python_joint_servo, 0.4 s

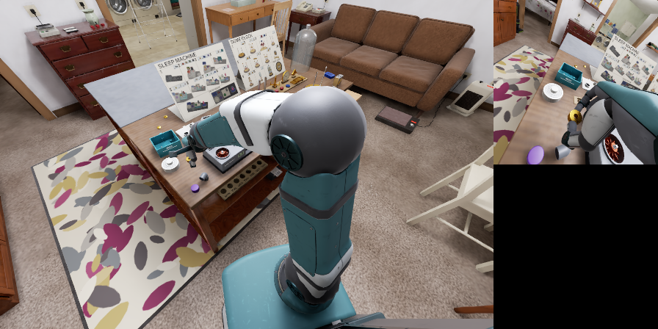R joints -27 11 119 11 19, 514 259 113, -4 20 -98, 98 21 0, 12, tips 17 26 106, 18 61 108, 6 44 66. Torso joints 485. Base. Head -13 51. Camera 14 156 652, 62 -14 -77, -23 -97 0
arm.servo_j([-0.470, 0.197, 2.075, 0.200, 0.332])
arm.gripper.move(0.012)
arm.move_thumb(0.017, 0.026, 0.106)
arm.move_index(0.018, 0.061, 0.108)
arm.move_middle(0.006, 0.044, 0.066)
torso.move(0.485)
base.move(0.000, 0.000, 0.000)
head.move(-0.229, 0.883)

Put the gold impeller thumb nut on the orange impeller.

arm.servo_j([-0.330, 0.211, 2.088, 0.171, 0.335])
arm.gripper.move(0.009)
arm.move_thumb(0.017, 0.027, 0.106)
arm.move_index(0.018, 0.057, 0.107)
